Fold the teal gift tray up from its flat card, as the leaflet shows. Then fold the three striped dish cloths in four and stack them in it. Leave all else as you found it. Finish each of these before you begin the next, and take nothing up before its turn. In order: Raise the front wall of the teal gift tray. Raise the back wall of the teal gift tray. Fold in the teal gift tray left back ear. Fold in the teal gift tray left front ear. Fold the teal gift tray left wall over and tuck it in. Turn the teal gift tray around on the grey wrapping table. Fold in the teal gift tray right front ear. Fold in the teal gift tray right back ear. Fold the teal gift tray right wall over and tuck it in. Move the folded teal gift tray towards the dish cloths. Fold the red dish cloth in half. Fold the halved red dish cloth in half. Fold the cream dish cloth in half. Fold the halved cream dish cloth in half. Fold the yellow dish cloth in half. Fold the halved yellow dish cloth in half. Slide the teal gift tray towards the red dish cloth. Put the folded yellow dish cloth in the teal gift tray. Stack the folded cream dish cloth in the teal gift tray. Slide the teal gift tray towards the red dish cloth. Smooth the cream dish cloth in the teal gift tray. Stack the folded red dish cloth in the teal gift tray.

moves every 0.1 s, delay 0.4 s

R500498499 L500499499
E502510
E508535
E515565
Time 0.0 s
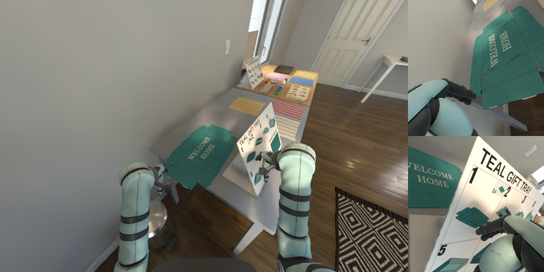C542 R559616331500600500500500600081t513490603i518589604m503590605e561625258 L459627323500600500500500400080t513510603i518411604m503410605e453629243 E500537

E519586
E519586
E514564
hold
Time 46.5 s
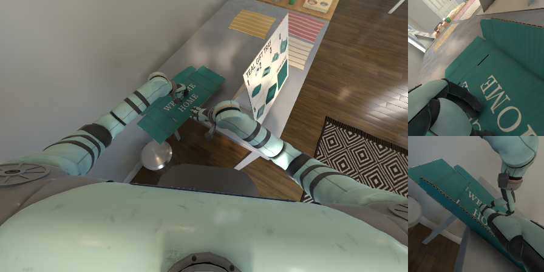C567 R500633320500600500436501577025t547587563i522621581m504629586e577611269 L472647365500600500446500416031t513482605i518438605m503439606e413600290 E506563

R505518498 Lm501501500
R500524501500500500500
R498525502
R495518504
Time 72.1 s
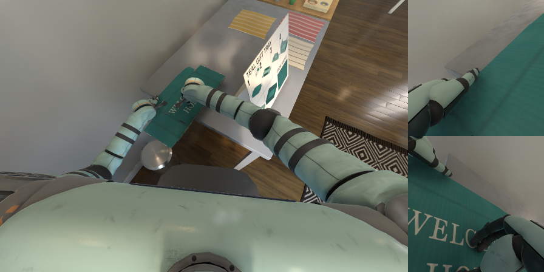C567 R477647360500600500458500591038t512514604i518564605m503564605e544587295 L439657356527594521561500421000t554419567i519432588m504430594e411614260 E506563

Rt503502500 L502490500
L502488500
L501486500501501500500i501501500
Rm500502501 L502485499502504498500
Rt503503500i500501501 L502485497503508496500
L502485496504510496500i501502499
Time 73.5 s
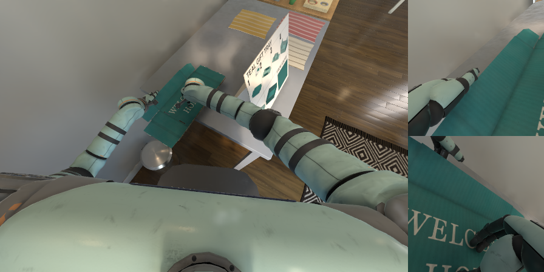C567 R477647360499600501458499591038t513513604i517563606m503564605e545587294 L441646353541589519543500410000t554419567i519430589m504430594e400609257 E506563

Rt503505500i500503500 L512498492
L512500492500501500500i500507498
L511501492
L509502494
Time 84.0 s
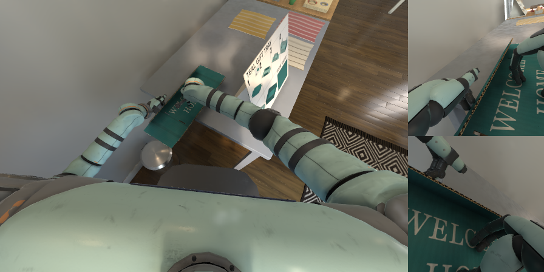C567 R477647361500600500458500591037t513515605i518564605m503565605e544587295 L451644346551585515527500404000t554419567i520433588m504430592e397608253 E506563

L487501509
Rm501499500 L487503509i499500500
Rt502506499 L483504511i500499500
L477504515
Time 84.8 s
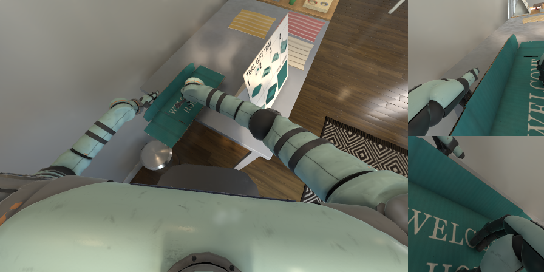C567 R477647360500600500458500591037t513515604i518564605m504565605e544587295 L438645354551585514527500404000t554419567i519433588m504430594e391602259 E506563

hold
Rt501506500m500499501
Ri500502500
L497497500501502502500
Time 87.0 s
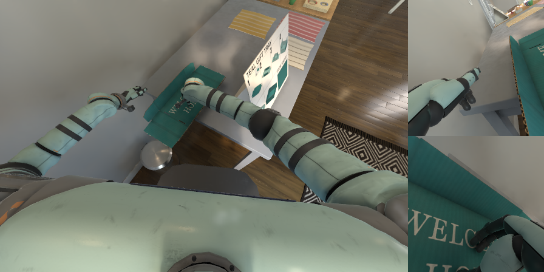C567 R477647361500600500458500591037t513515605i518564605m503564605e544587295 L423637354526595520501520402000t557423569i519431591m504429594e380589257 E506563

Lt479519498
Rm500500501 Lt490509497
Rm500501500 Lt494498500i500505502m500504501
Rm500501500 L502500497504503501500t497494500m500506500
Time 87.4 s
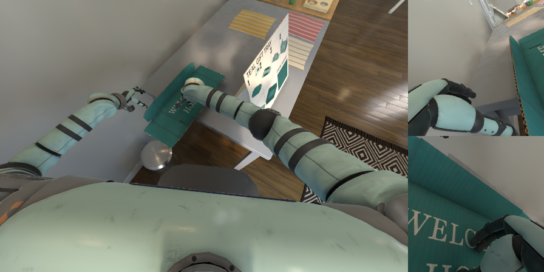C567 R477647361500600500458500591037t513515605i518564605m503564605e544587295 L423637354526594520501520402079t523502606i518410604m503411605e380589257 E506563

Rm500501500 L503502494508505502500t499492501i500505501
Rm500500501 L503503494509506502500t500494500i500504500m500504500
Rm500500501 L502502494509506502500t500495500i500503500m500505500
Rt501504499 L502503493509505502500t500496500i500504500m500505500
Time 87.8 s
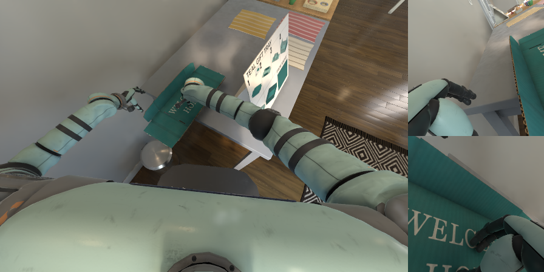C567 R477647360500600500458500591037t513515605i518564605m503564605e544587295 L423637354526594520501521402080t513507604i518412605m503412605e380589257 E506563

L503503494510506502500t500495500i500504500m500505500
L503503494509506501500t500494500i500504500m500505500
L503503494509506501500i500504500m500505500
Rt502504500 L503503494510506502500t500495500i500504500m500505500
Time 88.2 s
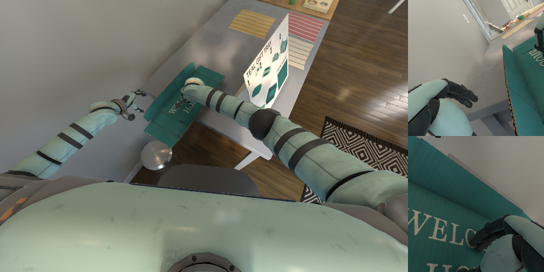C567 R477647360500600500458500591037t513515605i518564605m503564605e544587295 L424639351525591532490536407067t513499604i518418606m503420605e380592250 E506563

L502503494509505502500t500496500i500504500m500505500
L502503494509505502500t500496500i500504500m500505500
L503503494509506502500t500496500i500504500m500505500
Rm501500500 L503503494509506502500t500496500i500504500m500505500
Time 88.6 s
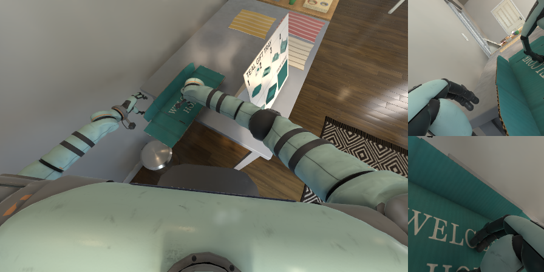C567 R477647361500600501458499591037t513514604i518564605m503564605e544587295 L425640349526587542482547414057t513493604i518423606m503425605e381593247 E506563

L503503494509506501500t500496500i500504500m500505500
L503503494509506501500t500497500i500504500m500505500
L502503494508505502500t500497500i500504500m500505500
L502501497505503501500t500496500i500505500m500505500
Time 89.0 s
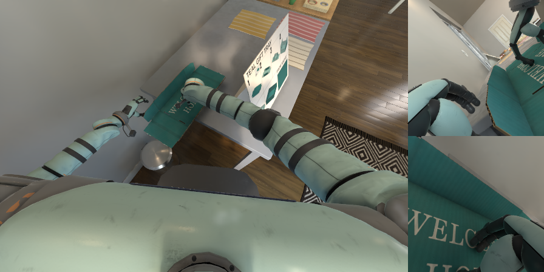C567 R477647361500600501458499591037t513514604i518564605m503564605e544587295 L426642346528581551473558423047t513489605i518428606m503431605e382595243 E506563

Rm500500501 L501500500i500505500m500505500
Rt502504501 Lt500496500i500505500m500505500
Rm499500501 Lt500496500i500506500m500505500
Lt500496500i500506500m500505500
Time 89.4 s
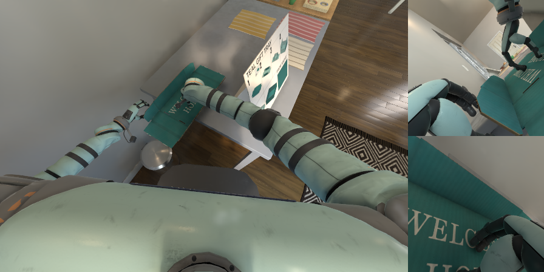C567 R477647361500600500458499591037t513515604i518564605m504564605e544587295 L427643344530575559466566433038t513485605i518433606m503437605e383596241 E506563

Rt502503500 Lt500496500i500506500m500505500
Lt500496500i500506500m500505500
Lt500496500i500506500m500505500
Rm500501500 Lt500496500i500506500m500505500
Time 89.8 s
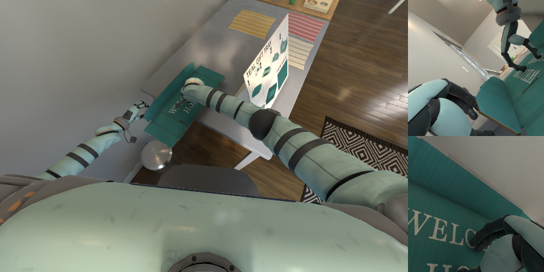C567 R477647360500600500458500591037t512515605i518564605m503564605e544587295 L427643344531575559466567434025t513480605i517441606m503444605e383596241 E506563

L500499501t500495500i500506500m500505500
Lt500495500i500506500m500505500
Rt503502500 Lt500495500i500507500m500505500
Lt500495500i500507500m500506500
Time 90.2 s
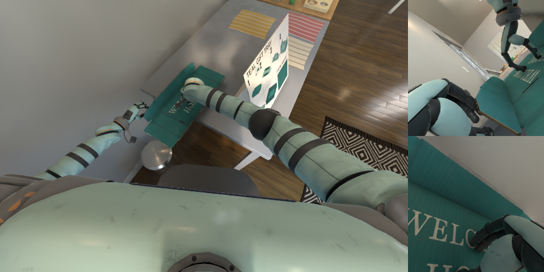C567 R477647360500600500458500591037t512515605i518564605m503564605e544587295 L427643344531575559466567434015t513476605i517448606m503450605e383596241 E506563

Lt500495500
Ri500501500 L504498496t500495500
Rt503502500 L510496490t499495500
L515495487501501500500t500496498i500502499m500501499
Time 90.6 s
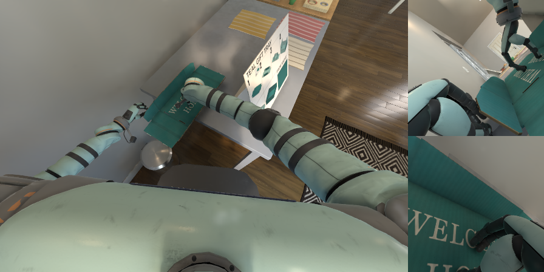C567 R477647360500600500458500591037t512515605i518564605m503564605e544587295 L427643344531575559466567434004t513471605i518454606m503455606e383596241 E506563

L517495487t500496498m500501499
Rt503501500 L519496490
Rm500500501 L521496494t501495499i500502500
L521496498
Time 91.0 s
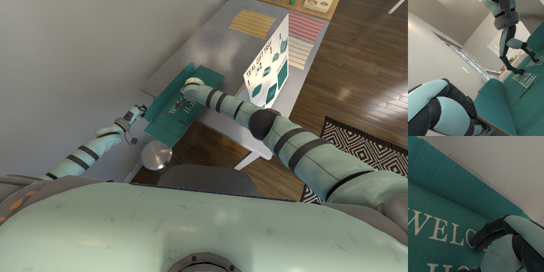C567 R477647360500600500458500591037t512515604i518564605m503564605e544587295 L431642340531574560465567434000t512467605i518458605m503458605e384597238 E506563

L521496501
Rm500501501 L521496505
L520497508
Rt504501501i499501501 L518497511m500501500
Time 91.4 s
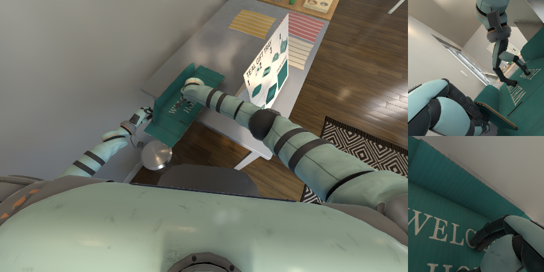C567 R477647361500600500458500591037t512515604i518564605m503564605e544587295 L439640337531574560465567435000t512467605i518459605m503459605e388601234 E506563

R502507499 L515498512
L511499512
L509499512
Rt504500500 L507499512
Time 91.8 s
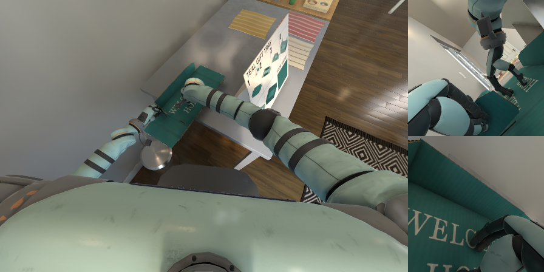C567 R477647361500600500458500591037t512515604i518564605m504564605e544587295 L448639341531574560465567435000t512466605i518458605m503460605e393606237 E506563

L505499512
L503500509
Rt504500500
L501499501
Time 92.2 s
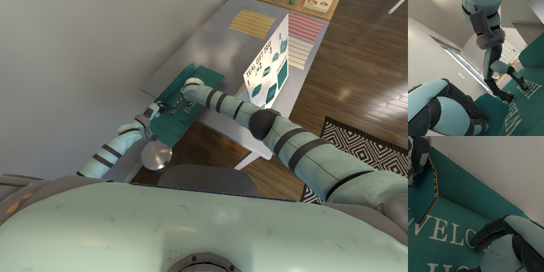C567 R477647361500600500458499591037t512515605i518564606m503564605e544587295 L452639345531574560465567435000t513466605i518458605m503460605e396608241 E506563

hold
Ri500502499
hold
hold
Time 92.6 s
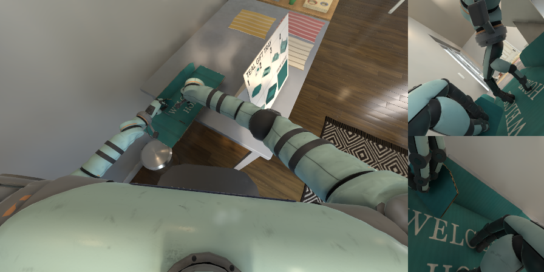C567 R477647360499600501457499591037t512515604i518564606m503564605e544587295 L453639348531574560465567435000t513466605i518458605m503460605e397608244 E506563

Rt504500501
Ri500499501
Li500502499
hold
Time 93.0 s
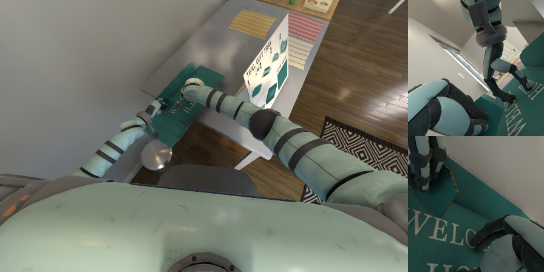C567 R477647360500600501458499591038t513515604i518565605m504564605e544587295 L453639348531574560465567435000t513466605i518458605m503460605e397608244 E506563

Ri500499500
Rt504499500
Rm499502500 Li499503499
Ri500498499
L497499494
Ri500498500m500502501 L491499483499499500500
L486498476
L484496475
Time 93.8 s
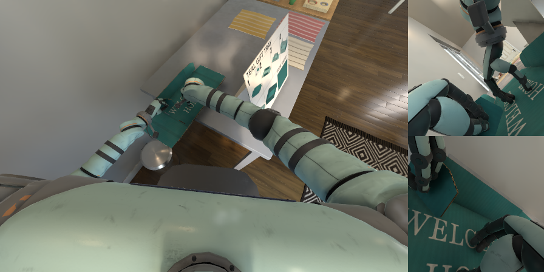C567 R477647361500600500458500591038t513514604i518565605m503564605e544587295 L453639348531574560465567435000t513466605i518458605m503460605e397608244 E506563

Ri500500501 L484496476
L483495477
L488496482
Ri500501500 L495498492
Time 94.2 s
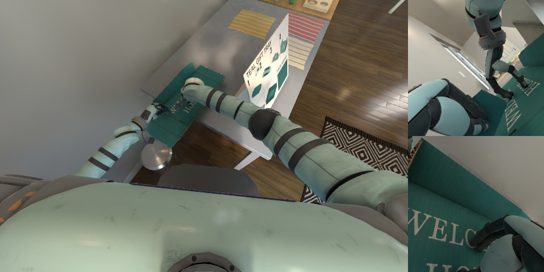C567 R477647361500600500458500591037t513514604i518564605m503564605e544587295 L448639340530575559466567434000t513466605i518458605m503459605e394606238 E506563

Rt504499501
hold
hold
L509493493501499499500
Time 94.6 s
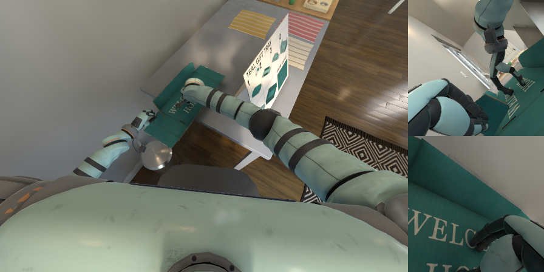C567 R477647361499600501458499591037t513515604i518564606m503564605e544587295 L442637331530575559466567434000t513466605i518458605m503459605e389601228 E506563

L517486484502498498500
L519484481502498499500
Ri500501500 L520484482503498499500
L520485482503498498500
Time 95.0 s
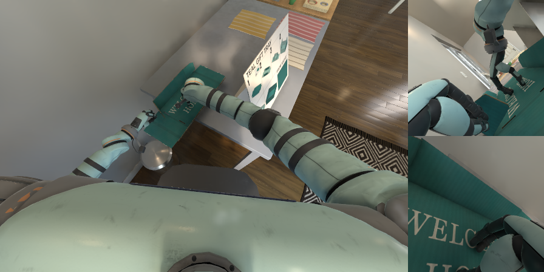C567 R477647361500600500458500591037t513515605i518564605m503564605e544587295 L442637331531574560466567434000t513466605i518458605m503459605e389601228 E506563

L520486482503498498500
Rt503498500 L524491482
L527497484501499500500
Ri500501499 L528499485501499499500
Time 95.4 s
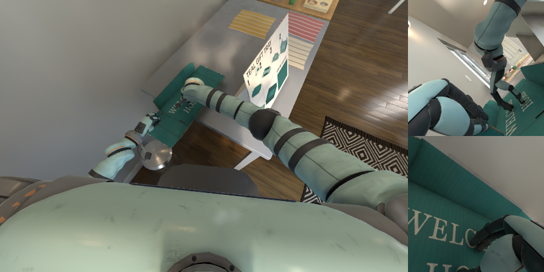C567 R477647361500600500458500591037t513515605i518564605m503565605e544587295 L451630323530571563470570435000t513466605i518458605m503459605e397604218 E506563

Ri500501500m500501501 L529500484501499499500
Rt503498501 L529499484
L528499484501500500500
Rt503497501i500499500 L528500484501499499500
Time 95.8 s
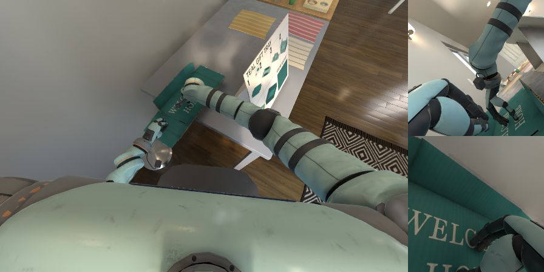C567 R477647361500600500458500591037t513515604i518564605m503565605e544587295 L461627315529569566472572437000t513466605i518458605m503459605e408607208 E506563

L526501486501499499500
Rt503497500 L517510495
L507520505501500499500
L502525509501501499500
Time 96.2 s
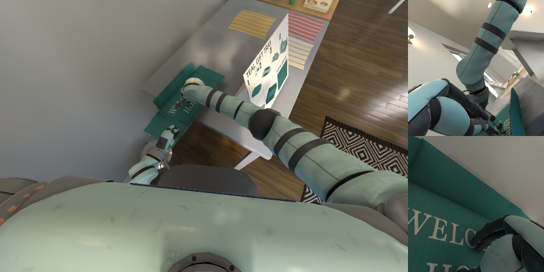C567 R477647361500600500458500591037t513515605i518565605m503565605e544587295 L475627307529568568474574437000t513466605i518458605m503459605e425608198 E506563

L501525509501501500500
L501524509501500500500
Rm500501501 L502523508501500499500
Rt502497501 L501514505
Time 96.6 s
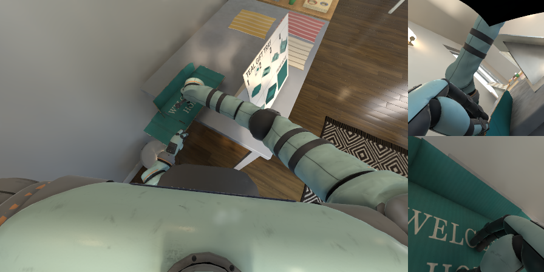C567 R477647361500600500458499591037t513515604i518564605m504565605e544587295 L480634306529566569475575439000t513466605i518458605m503459605e431608197 E506563

hold
hold
hold
hold
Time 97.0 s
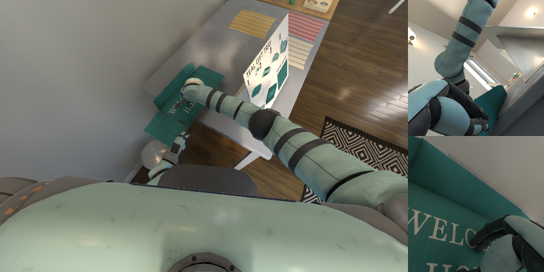C567 R477647361500600501458499591037t513514604i518564605m504565605e544587295 L481644310530564570476577440000t513466605i518458605m503459605e432612203 E506563

L495497501
L491496503501500500500
L489496503
L488496503501501500500
L486495507502502500500
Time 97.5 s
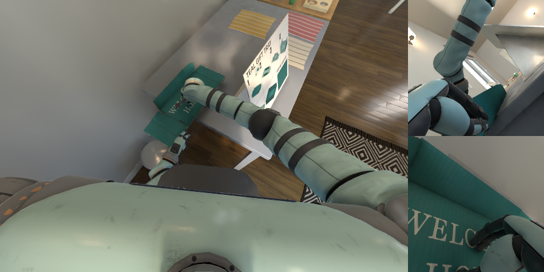C567 R477647361500600500458500591037t513515605i518564605m504565605e544587295 L480644310530565570476576440000t513466605i518458605m503459605e432612203 E506563

Rt501496500m500500501 L484495511503504499500
L484495515503505498500
L486495517503505498500
Rt501496501 L490495519503505499500
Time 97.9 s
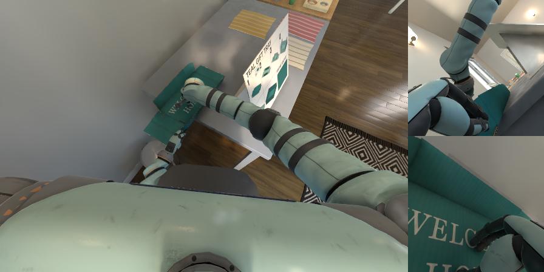C567 R477647361500600500458500591037t513515605i518564605m504565605e544587295 L475643311531563571475577442000t513466605i518458605m503459605e427612204 E506563

L494496520503505499500
L497497520503505498500
L500497521502504498500
Rm500501500 L504497519502503499500
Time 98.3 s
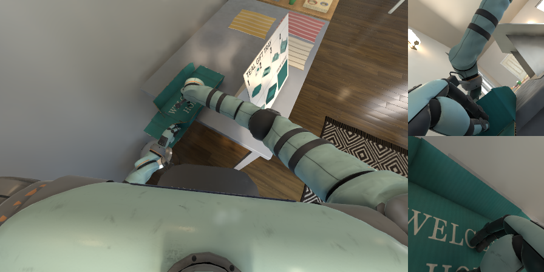C567 R477647361500600501458499591038t513514604i518564605m503564605e544587295 L469640319538559571472581449000t513466605i518458605m503460605e414613215 E506563

L506498516
L507499513
L508499510
L509499509
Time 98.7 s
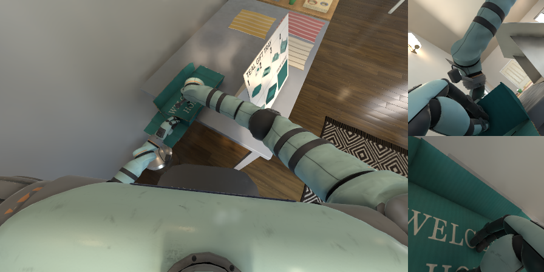C567 R477647361500600500458500591037t513514605i518564605m503564605e544587295 L468639327544555571471584453000t513466605i518458605m503460605e410614223 E506563

L508499508
Rm500501501 L505499505
hold
Lt500497498
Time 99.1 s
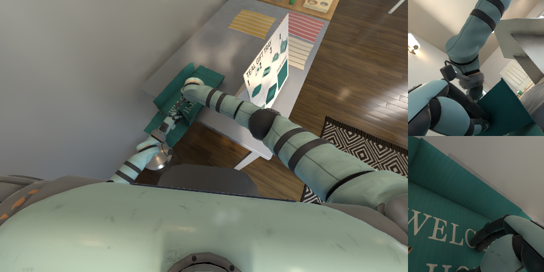C567 R477647361500600500458500591037t513514605i518564605m503564605e544587295 L471639332545554571471584454000t513466605i518458605m503459605e411616230 E506563

Ri500501501
hold
Rt501496500
Ri500501500
Li500502499
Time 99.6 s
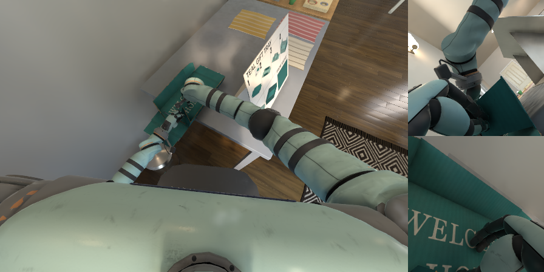C567 R477647361500600500458500591037t513514605i518564605m503564605e544587295 L473639334545554571471584454000t512466604i518458605m503459605e413617232 E506563

hold
hold
Ri500502500
hold
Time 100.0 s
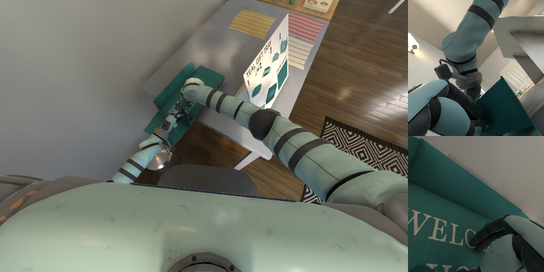C567 R477647361499600501458499591037t513514604i518564606m503564605e544587295 L473639334545554571471584454000t512466604i518458605m503459605e412617232 E506563

Rt500497501
hold
Rm500502501 L500499499
L494499491
L486499481t501496499i500503499
L480500475
L478500472
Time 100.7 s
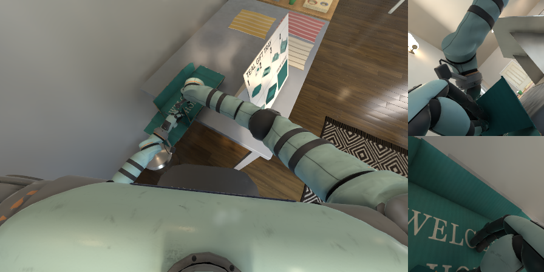C567 R477647361500600500458500591038t513514605i518565605m503564605e544587295 L473639334545554571471584454000t512466604i518458605m503459605e412617231 E506563

L477501471i499503499
L478501473
L487500484
hold
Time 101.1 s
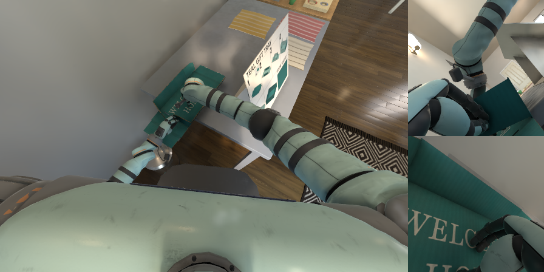C567 R477647361500600500458500591038t513514605i518565605m503564605e544587295 L465640323544555571471584454000t513466604i518458605m503459605e407612222 E506563

Ri501500500
hold
Rt500501500i500497500m500498500 L499499500
R503505498t500504500i500495500m500495500 L490498496501501499500t500503501i500496501m500493501e497496495
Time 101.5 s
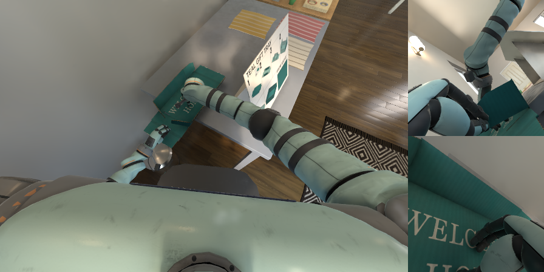C567 R477647361500600500458500591038t513515605i518565605m503565605e544587295 L459640316544554571471584454000t512466604i518458605m503459605e403607215 E506563

R505503498e507501501 L480498492503501498500t500515501i501484501m500481501e492492492
R505501497t500505500i500495500m500495500e508499503 L476498489503500498500t500523501i501477501m500473501
R505499497t499505500i499495500m500495500e508498503 L476497489503500498500t500521500i500481500m500480500
R505498498t499504500i499495500m500495500 L477497489503500498500i500486499m500488499
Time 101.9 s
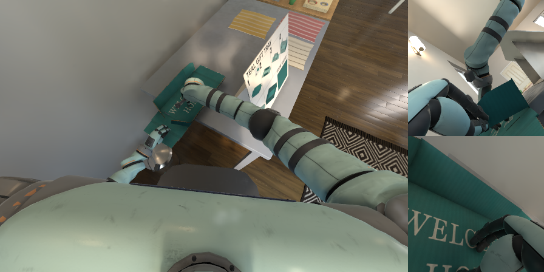C567 R477647360500600500458500591036t513515605i518563605m503564605e544587295 L457640315545554571471584455000t512466604i518457605m503458605e402607214 E506563

R505496498t499504500i500494500m500495500 L477499489504500498500
R506496496496500499500t500505500i500494500m500495500 L481510489505500497500i500496499
R508498496492500496500t500505500i500494500m500495500 L485521490506500496500
R508498496491499495500t500505500i500494500m500495500 L487526492506500496500
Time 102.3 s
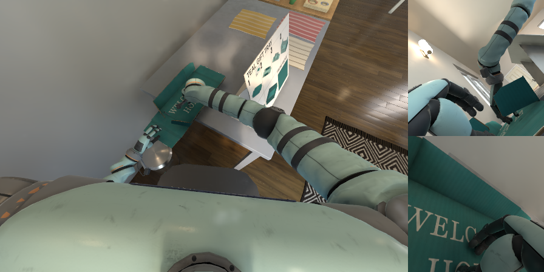C567 R479646359500600500458500591026t513520605i518558605m503558605e547587295 L447639311547550573474587458039t512487605i518437606m503434606e399603211 E506563

R507498496490499496500t500505500i500494500m500495500 L487527492506500497500
R508499495490500496500t500505500i500494500m500495500 L487527491506500497500
R508499495491500496500t500505500i500494500m500495500 L488525492506500496500
R505500497495499497500t500505500i500494500m500494500 L494518496
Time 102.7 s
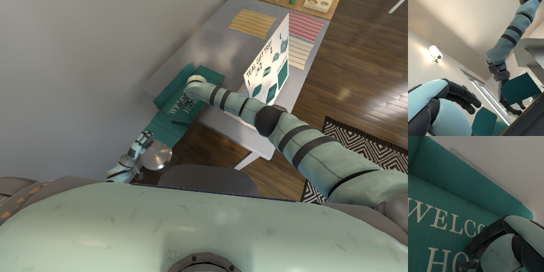C567 R482646358504600493458508590014t513525605i518552606m503552605e548586296 L439645306550541577478591465046t512490605i518432605m503431605e398602211 E506563

R502501499t499505500m500495500e496494502 L500512500
R501501499t499506500e498494503 L502510501
R501501499t501513496i499492497m500496498e498496502 L502509501
R501502499t501512496i499494498 L502509501
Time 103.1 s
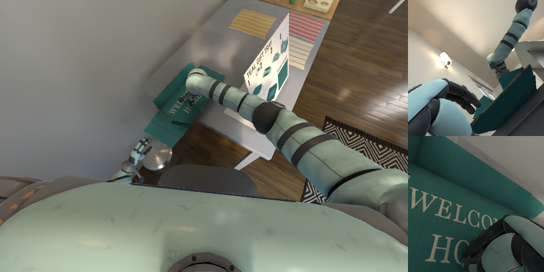C567 R485646356510597479458523588002t513531605i518545606m503546606e546583297 L433656303552531580484595474046t512490605i518431605m503431605e403608218 E506563

R502503498t501504499i500499500m500499500 L503509502
R502503498 L506505508
Rt501502499i501500500 L510500514
Ri501501500m500501500 L512498517
